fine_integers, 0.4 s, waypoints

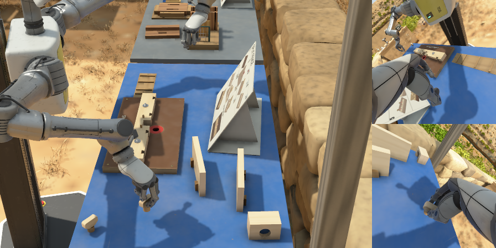R 347 -581 864, 1 0 -100, 63 -77 1, 13, tips 16 34 134, 26 63 136, 7 64 135, -11 46 60. L 662 240 973, 0 0 -100, 70 71 0, 19, tips 16 -25 122, 17 -76 124, 7 -47 80, -11 -44 71. Camera 226 -1806 1923, 17 82 -54, 98 -20 -1
34663,-58095,86365,29519,10540,103,1265,1589,3427,13391,2562,6255,13586,678,6371,13515,-1100,4629,6028,66225,23996,97341,-11966,-29018,34,1949,1556,-2549,12223,1740,-7555,12356,692,-4681,7990,-1085,-4381,7085

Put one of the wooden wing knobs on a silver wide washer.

35462,-41422,89021,30964,5152,209,0,1743,5463,12728,2371,5008,13079,615,5418,13098,-1097,4603,6030,66276,23965,97305,-11969,-29017,29,1953,1581,-2561,12201,1733,-7594,12353,694,-4715,7946,-1083,-4380,7094
